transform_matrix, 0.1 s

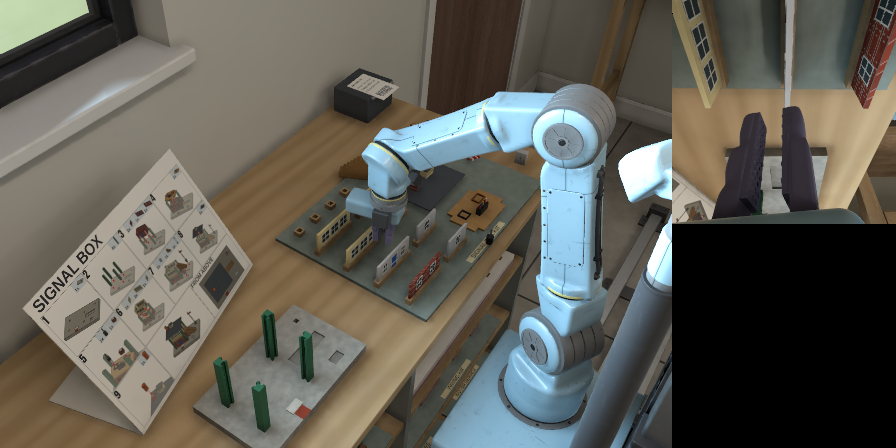R 420 9 122, 0 0 -100, -98 -20 0, 13. Base. Camera -74 863 1062, 43 -60 -68, -82 -58 0
matrix: 0.203 -0.979 -0.001 0.420 -0.979 -0.203 0.002 0.009 -0.002 0.001 -1.000 0.122; gripper: 0.013
base: 0.000 0.000 0.000

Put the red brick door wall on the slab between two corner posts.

matrix: 0.021 -1.000 0.002 0.411 -1.000 -0.021 -0.003 -0.028 0.003 -0.002 -1.000 0.110
